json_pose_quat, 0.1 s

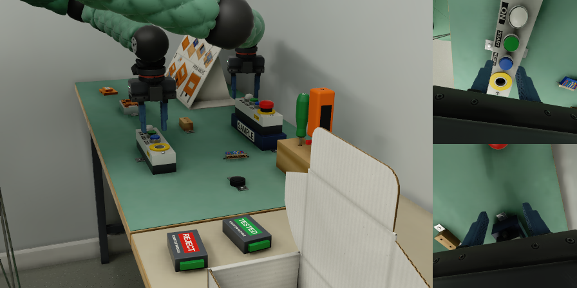R 937 -98 81, 0 0 -100, 80 -60 0, 60. L 512 -210 91, 0 0 -100, 93 -37 0, 40. Base. Camera -188 -1269 498, 61 71 -34, 76 -65 0
{"right": {"position": [0.937, -0.098, 0.081], "rotation": [0.000, -0.893, -0.449, 0.003], "gripper": 0.060}, "left": {"position": [0.512, -0.210, 0.091], "rotation": [0.001, 0.828, 0.561, 0.000], "gripper": 0.040}, "base": [0.000, 0.000, 0.000]}

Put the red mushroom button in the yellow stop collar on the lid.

{"right": {"position": [0.961, -0.072, 0.085], "rotation": [0.001, -0.883, -0.470, 0.003]}, "left": {"position": [0.504, -0.191, 0.105], "rotation": [0.000, 0.828, 0.561, -0.001]}}
